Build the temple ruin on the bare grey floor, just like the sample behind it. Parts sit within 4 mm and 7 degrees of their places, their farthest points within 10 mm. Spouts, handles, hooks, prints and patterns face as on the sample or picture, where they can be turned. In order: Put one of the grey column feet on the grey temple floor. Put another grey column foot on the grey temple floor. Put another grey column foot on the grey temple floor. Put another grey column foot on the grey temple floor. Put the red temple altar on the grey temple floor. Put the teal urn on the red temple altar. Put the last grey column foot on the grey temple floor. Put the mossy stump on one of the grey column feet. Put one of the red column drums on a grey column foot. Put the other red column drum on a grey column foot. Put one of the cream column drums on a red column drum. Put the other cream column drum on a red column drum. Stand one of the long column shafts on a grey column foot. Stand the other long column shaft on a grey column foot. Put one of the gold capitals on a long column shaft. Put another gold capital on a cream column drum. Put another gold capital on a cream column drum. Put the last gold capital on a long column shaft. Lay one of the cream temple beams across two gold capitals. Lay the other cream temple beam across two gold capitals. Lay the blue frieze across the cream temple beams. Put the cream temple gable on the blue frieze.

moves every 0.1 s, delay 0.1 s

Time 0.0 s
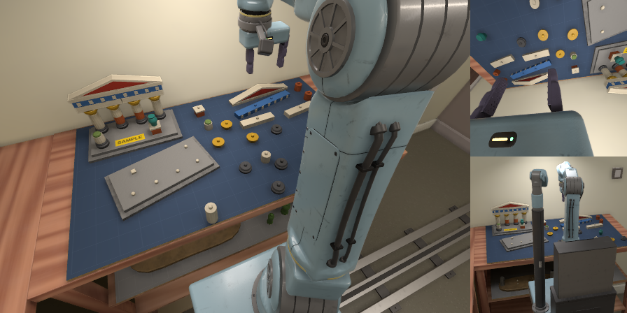C548 R512570380500600500408500462072e531520301

hold
R500503500
R500510500e500509500
R500518500e500518500
R500521500e500522500
R500519500e500521500
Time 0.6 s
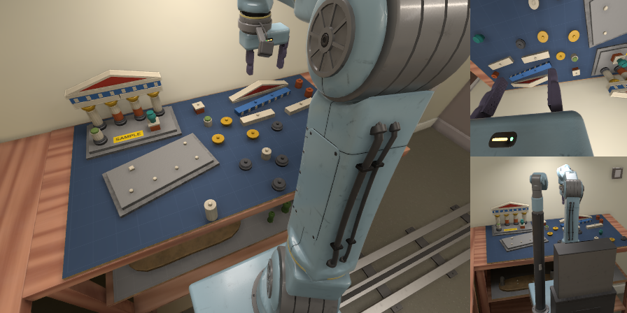C548 R512571380500600500408500462072e531519301

R500513500e500516500
hold
hold
hold
hold
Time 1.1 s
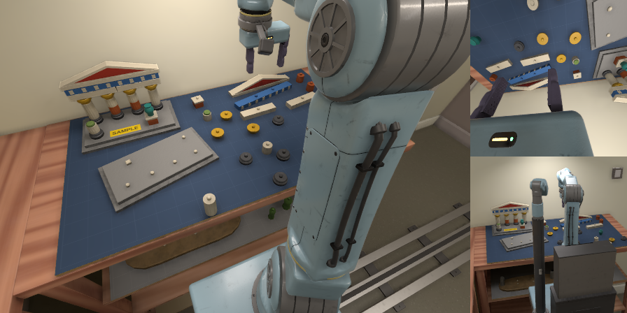C548 R512570380500600500408500462072e531520301

hold
B500494500
B500482500
B500468500
B500455500
B500448500
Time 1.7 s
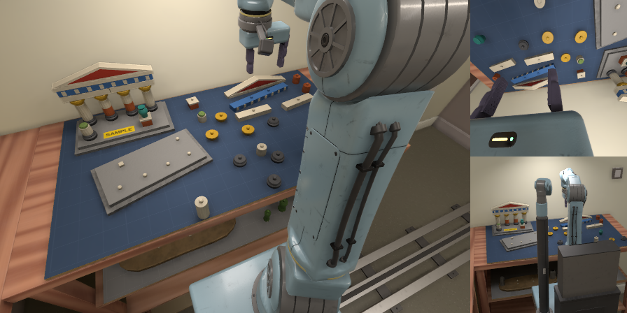C548 R512570380500600500408500462072e532520301

B500444500
B500444501
B500449501
B500459500
B500471500
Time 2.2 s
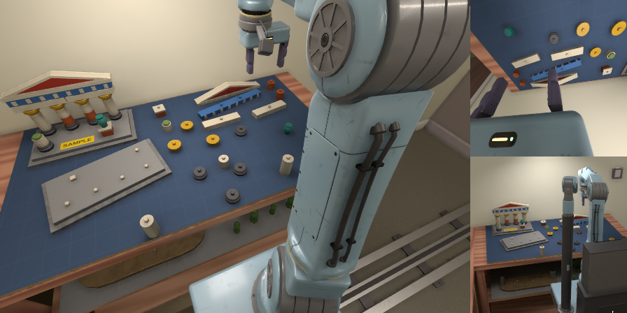C548 R512570380500600500408500462072e531520300

B500486500
hold
hold
R496504496500500500478 B500499500
R491508491
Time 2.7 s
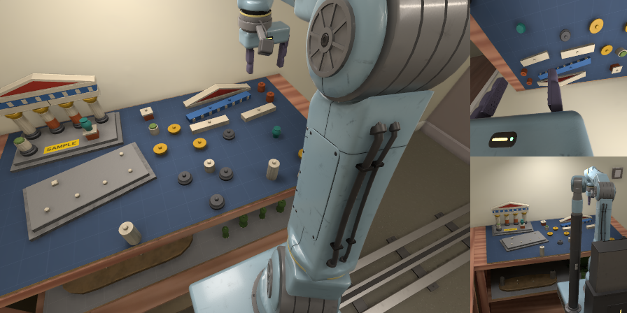C548 R512570380500600500408500462072e532520300

R483515484
R476520478
R472524474
R470526472
R469527472
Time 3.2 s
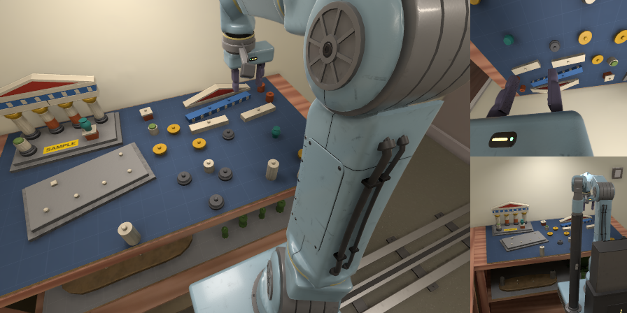C548 R500581369500600500408500462050e529518293

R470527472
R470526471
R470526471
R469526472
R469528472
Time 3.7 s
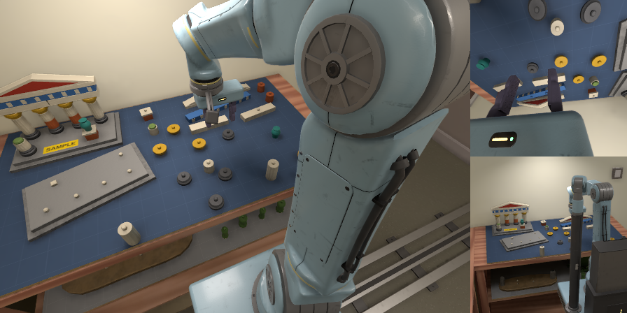C548 R485594355500600500408500462050e527518289

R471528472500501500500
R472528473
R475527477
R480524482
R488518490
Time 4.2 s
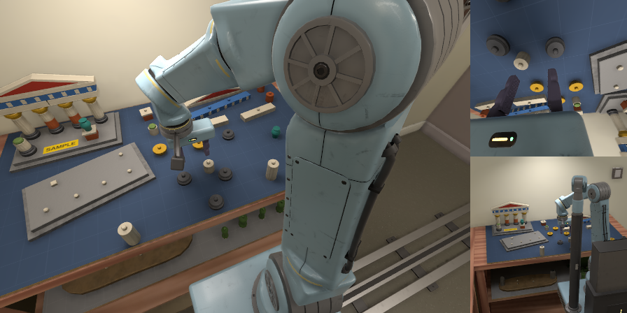C548 R469609341500600500407500463050e523519293

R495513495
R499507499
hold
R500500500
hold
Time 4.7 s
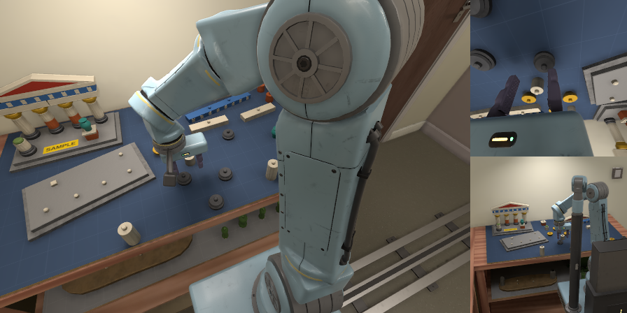C548 R466615338500600500407500462050e521520296

hold
R498499499
R494499498
R492499497
R493501497
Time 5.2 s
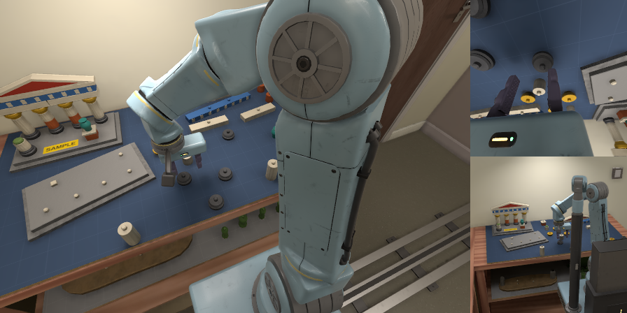C548 R465615338500600500407500463050e520520296

R496501498
R498500500500499500500
hold
R500500500
hold
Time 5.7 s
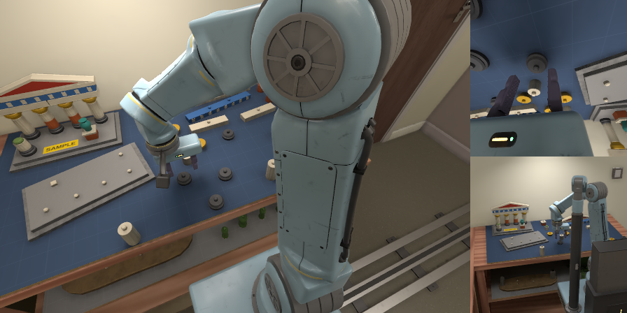C548 R463615337500600500408500462050e520520297

R500505500
R500512500
R500518500
R500519500
R500515500
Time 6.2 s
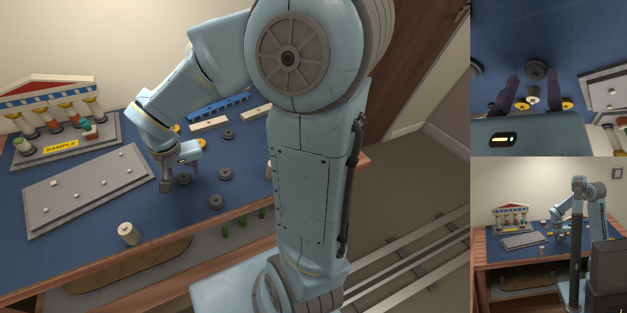C548 R463621337500600500408500462050e518521300

R501508500500500500475
hold
R502500501
hold
hold
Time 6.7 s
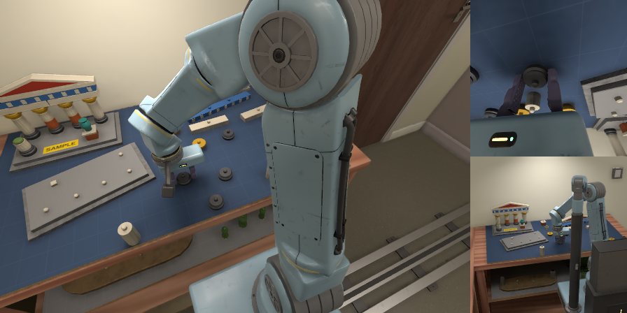C548 R463624337500600500408500462038e517522303

hold
R499493500
R496485499
R484478495
R471476490
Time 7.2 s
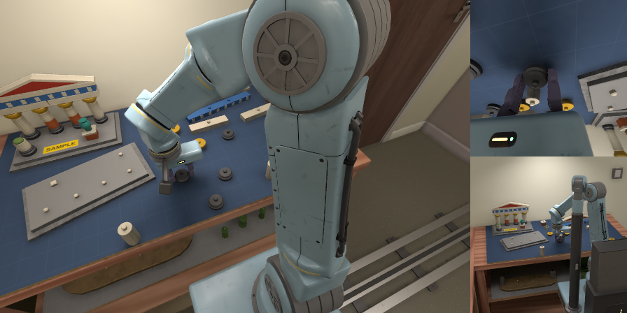C548 R462619337500600500408500462038e518521301

R460481486
R454487485
R451492485
R452495484e473512519
R451496483
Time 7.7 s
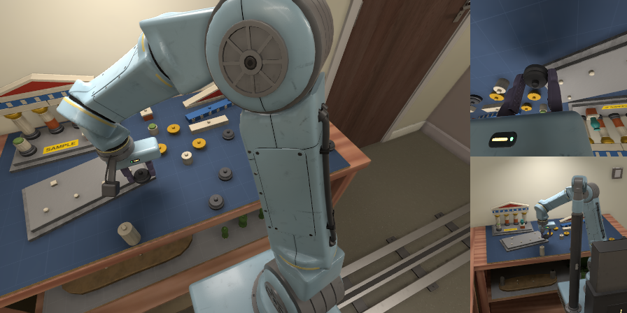C548 R436611328501600500408501462038e506525306

R450497484499500500500
R451497483
R451498484
R450499484
R450501484
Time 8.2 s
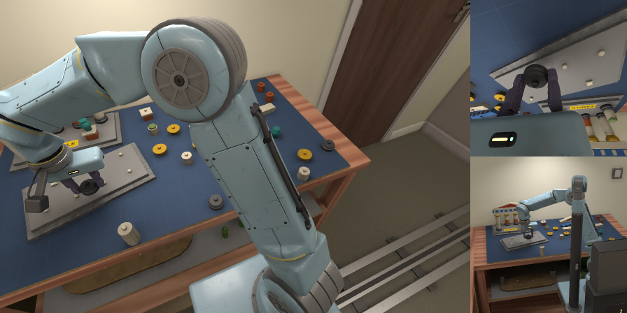C548 R412610320501600499408501462038e491532311

R456503486
R464505488
R477508492
R488509496
R496505499
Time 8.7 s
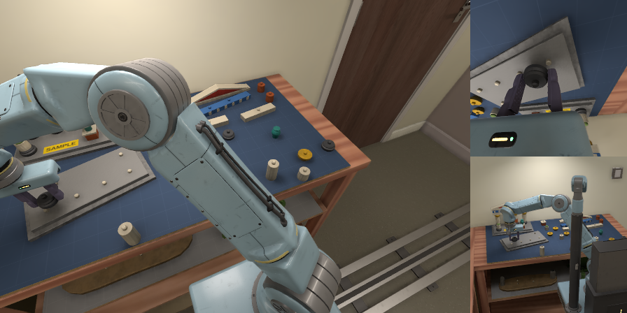C548 R393613314501600500408501462038e473544310

R499502500
hold
hold
R494501496
R489502493
R492504495
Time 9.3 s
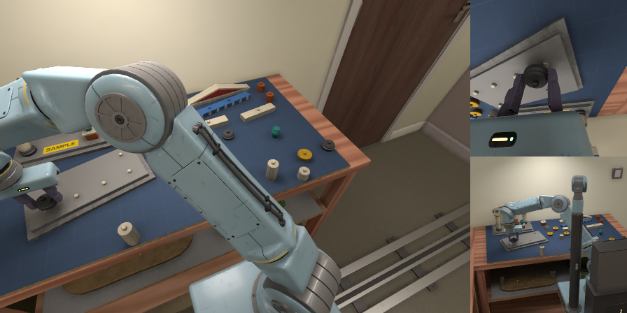C548 R391614313500600499407500462038e471545310

R498505499
R500506500
R500507500
R500507500
R500507500
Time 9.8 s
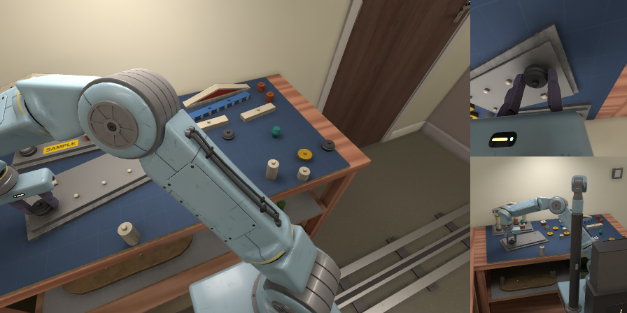C548 R389617312501600500408500462038e468547310

R500507500
R501508500500500500500
R501505500
R501499501
hold
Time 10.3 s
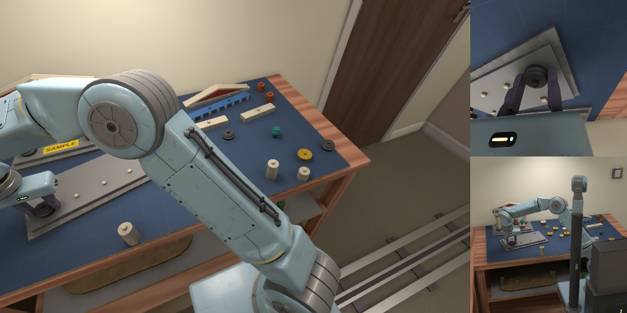C548 R389618312500600500408500462038e468547310

hold
R500499500500500500510
R500499500500500500507
hold
R500500500
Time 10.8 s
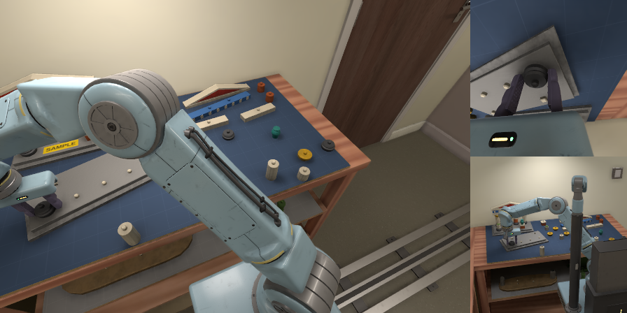C548 R389618312500600499408500462045e468547310

hold
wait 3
R499496500e500501502
R499490500e501500501
R500480500e503496497
R504471500e508491495
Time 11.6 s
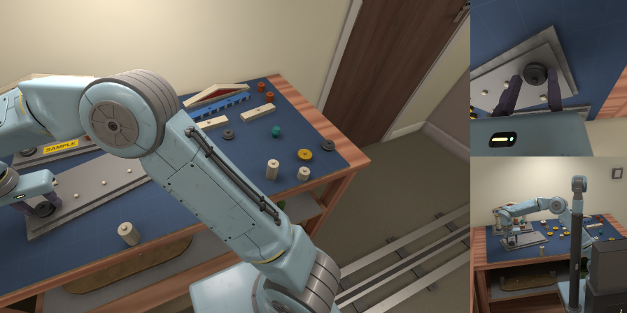C548 R389616312500600499408500462045e468547310

R520475501e521482497
R538483503e535473499
R548493504e542471498
R550500504500500500505e542472496
R550503504e541475493
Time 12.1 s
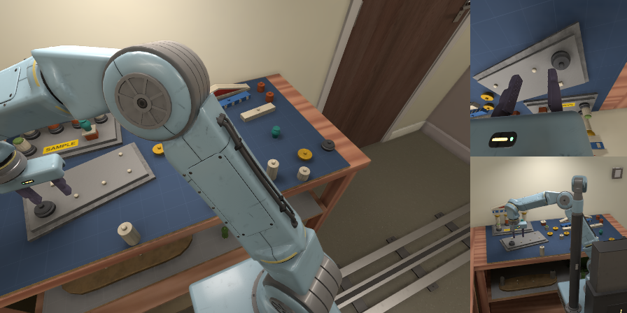C548 R402606313500600500408500462045e482536309

R550502503e540478489
R550503503
R551503504
R550503504500500499500
R549502504
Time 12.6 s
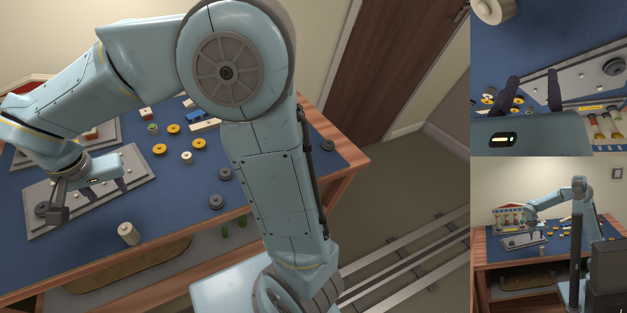C548 R430607315499600499408499462050e504524302

R549502504
R550503504
R550503504
R549503504
R550505504
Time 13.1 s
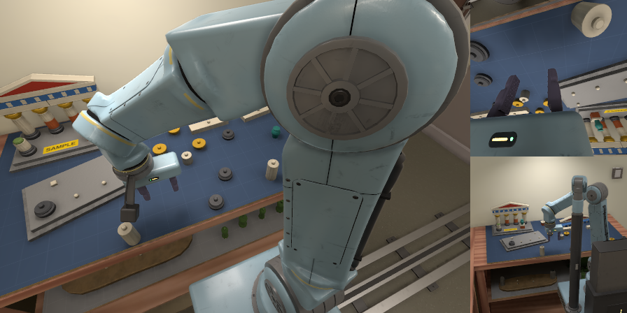C548 R460609317500600500408500462050e524517281

R549506503
R542507503
R535509503
R523511502
R512510501
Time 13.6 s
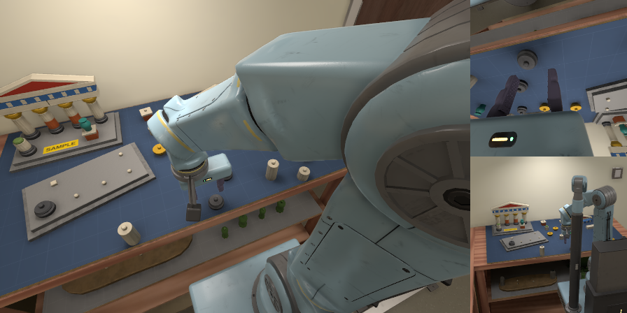C548 R481612318500600499408500462050e530517269

R504506501
R501502500
R500500500501501500500
hold
R500500500500500500500
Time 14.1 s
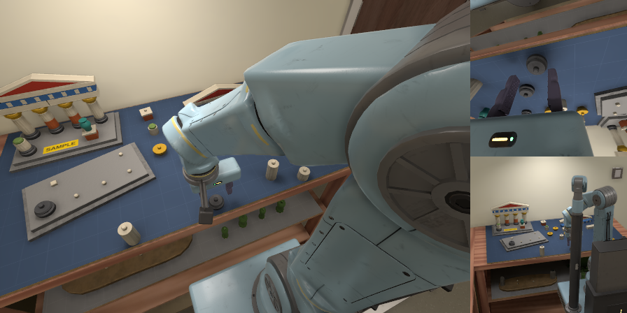C548 R485615319500600500407500462050e530517269

hold
hold
R499508500
R499516501
R500519501
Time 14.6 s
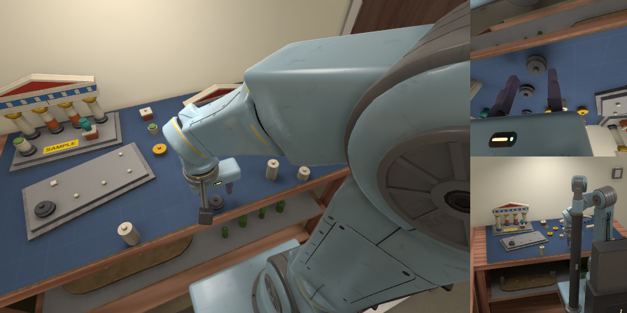C548 R484617319500600500407500462050e530517270

R501517500
R500511500
R500505500500500500475
R502501500
R502500501
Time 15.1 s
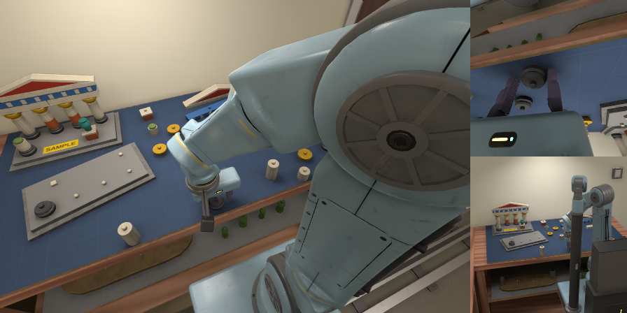C548 R485624319500600500407500462043e527517277

R501500501
hold
hold
R497492500
R491485500
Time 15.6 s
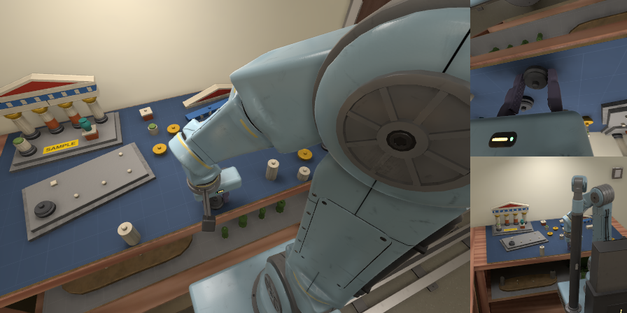C548 R485624319500600500407500462038e527517277

R476483500
R461483501
R451486501
R446490501
R445494501
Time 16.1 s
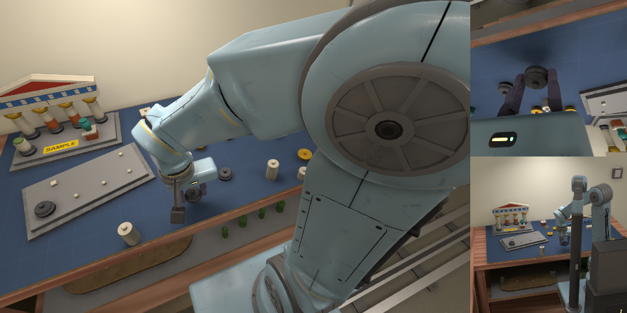C548 R469615319501600500407501462038e524517281

R445494501
R446495501
R445495501
R444495501
R444495501
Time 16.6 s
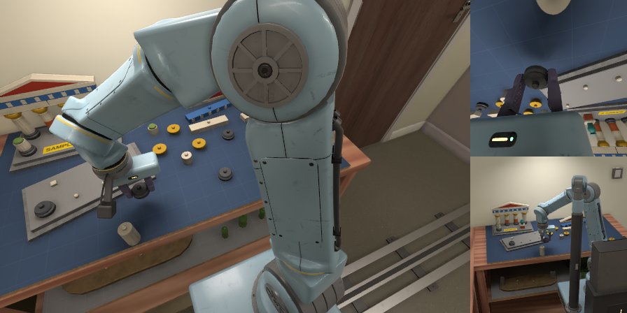C548 R437612320501600500407501462038e505525303

R444497501
R447498501
R450500501e461524516
R457504501
R471507501
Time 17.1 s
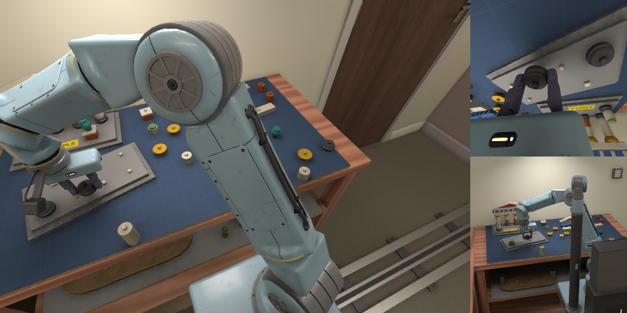C548 R410611321501600500407501462038e487534311

R485509500
R495506500
R499503500500499500500
R500500500
hold
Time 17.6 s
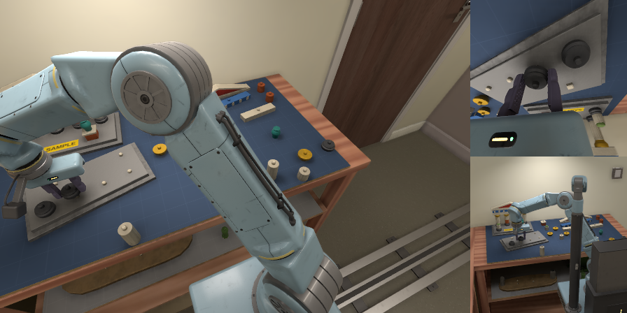C548 R402614321500600500407500462038e480540313

hold
R501503500
R501507501
R501509501
R500508500
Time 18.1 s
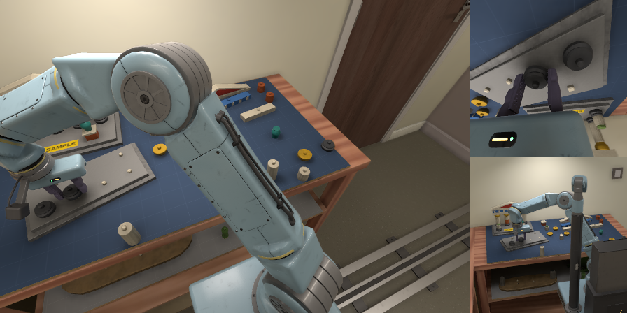C548 R402616321500600500408500462038e480540313

R500507500
R500506500
R500507500
R500509500
R500504500
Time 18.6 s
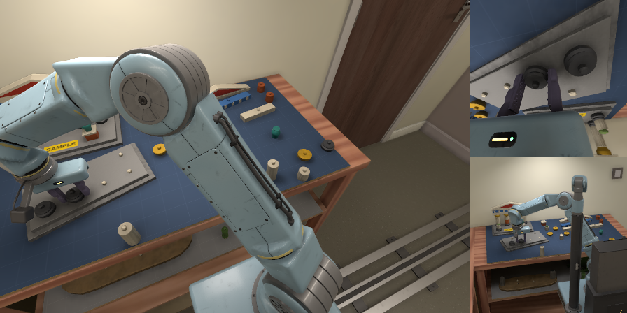C548 R402619321501600500408501462038e479541314

R500499500
hold
hold
R500499500500500500510
R499500500500500500507
hold
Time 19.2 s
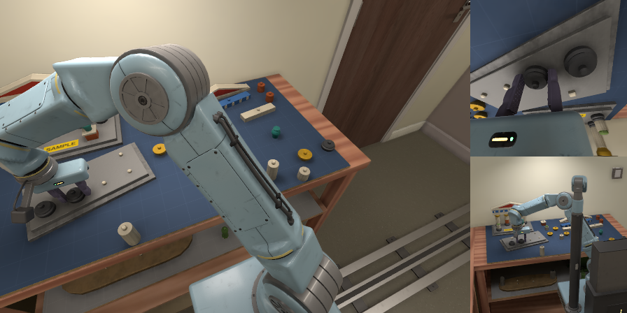C548 R402619321500600500408500462046e479541314

hold
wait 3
R499496499
R499490499
R499478500
R503470501
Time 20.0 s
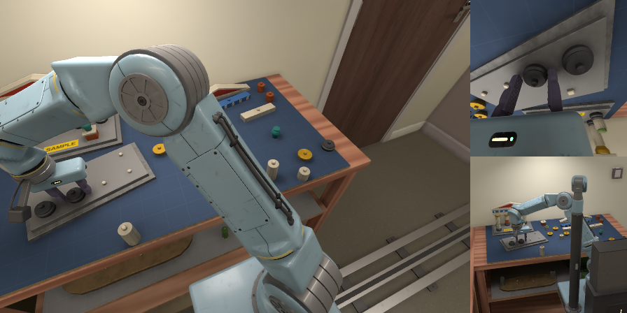C548 R402617321501600500408501462045e479540313

R520474504
R538485508
R548494511
R551500511500500500505
R551503511
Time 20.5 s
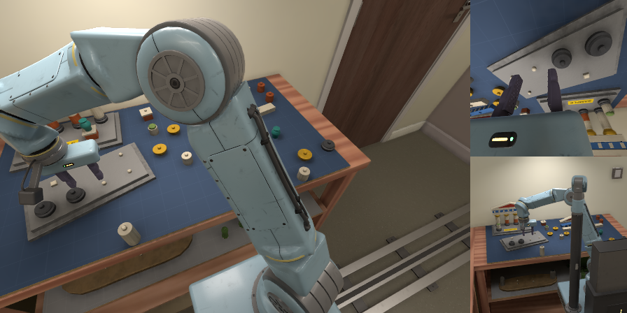C548 R415606324500600500408500462045e492531310

R553503512e539483488
R551502511
R552503512
R552503511
R551503512
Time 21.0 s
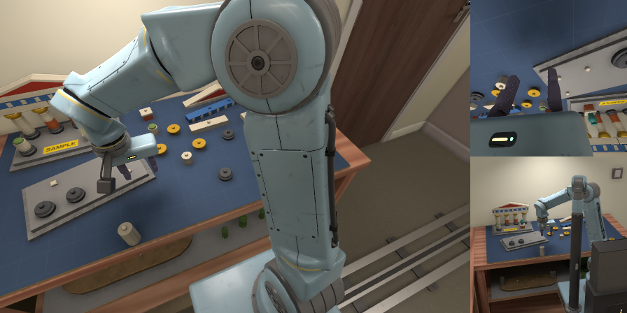C548 R444608330500600500408500462050e512522301

R551502511
R552503512
R552504512
R550505511
R546507510
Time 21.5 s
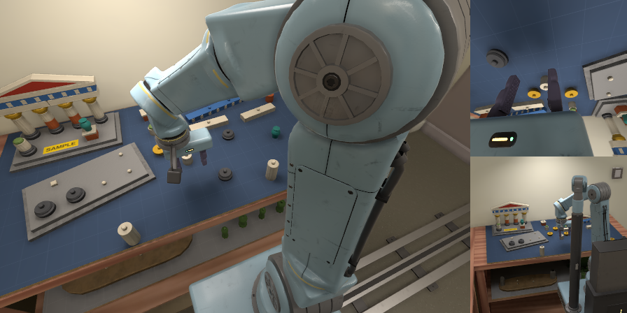C548 R472610336500600500408500462050e524518288

R537509509
R525511506
R513510502
R504507501
hold
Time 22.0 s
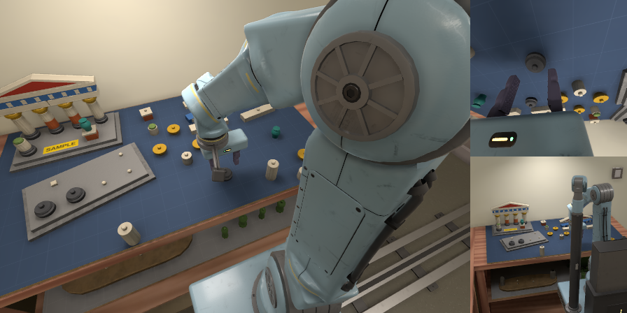C548 R489615340500600500408500461050e527517284

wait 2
R500500500
R500501500
R500508500
R500515500
R500519500
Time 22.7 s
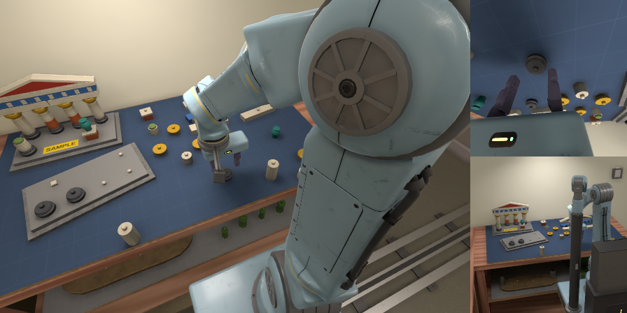C548 R490617340500600500408500462050e527518285

R500517500
R501512500
R501506500500500500475
R501501501
R502500501
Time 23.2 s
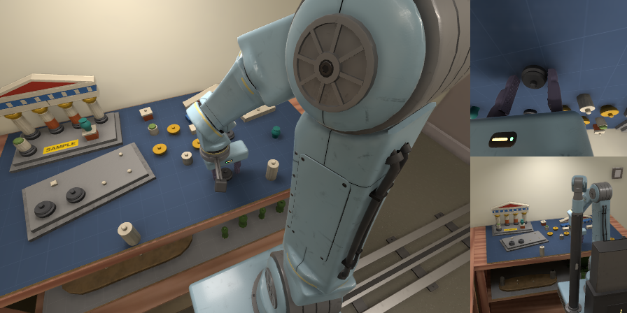C548 R490624340500600500408500461050e526518291

hold
hold
hold
hold
hold
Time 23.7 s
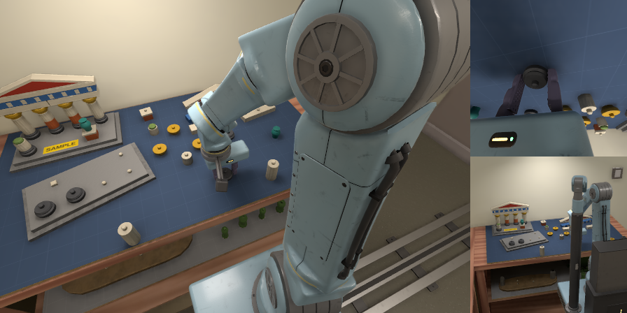C548 R490624340500600500408500462038e526518291

hold
R498493500
R493486499
R479483497
R465483496
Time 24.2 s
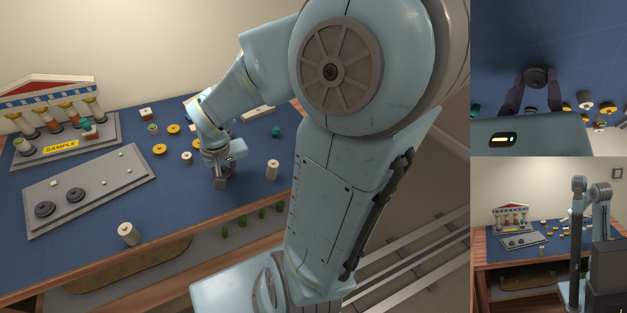C548 R489621340500600500408500462037e526518289

R456486494
R452490493
R449492494
R449494494
R449495493
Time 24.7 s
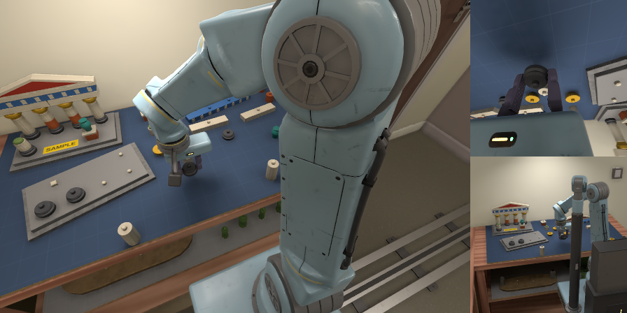C548 R463614337501600500408501462037e518520297

R449495493
R449495493
R449495493e473514523
R449496493
R450498494
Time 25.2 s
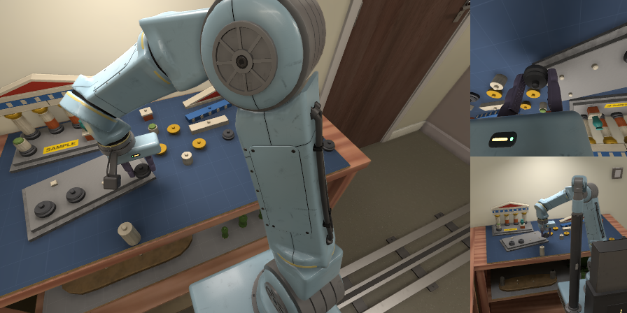C548 R438611333501600500408501462037e507525307

R455501494
R462504495
R476507497
R488509498
R496506500
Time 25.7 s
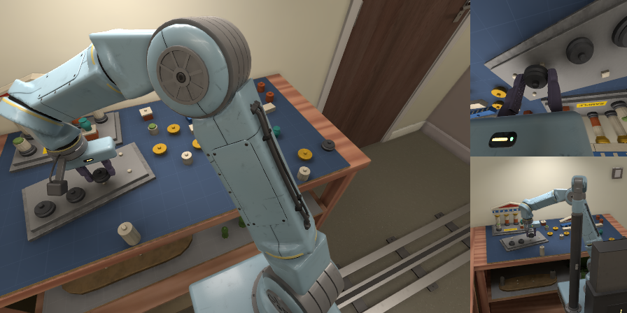C548 R416612331501600500408501462037e491534314

hold
hold
R501503500
R501507500
R500508500
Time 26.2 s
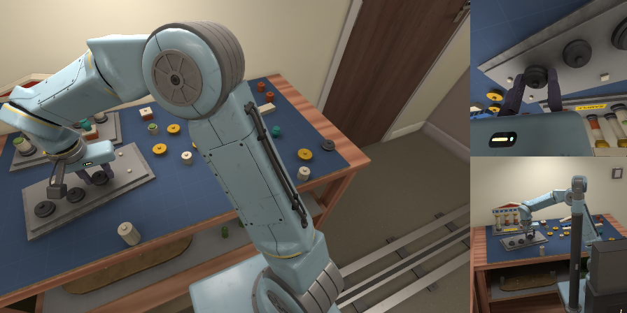C548 R415615330500600500408500462037e490535314

R500507500
R500507500
R500507500
R500507500
R500508500
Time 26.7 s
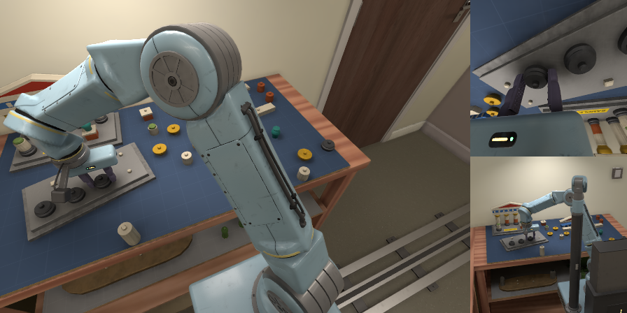C548 R415618331500600500408501462037e488536315

R500504500
R500499500
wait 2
R500499500500500500510
R499500500500500500508
hold
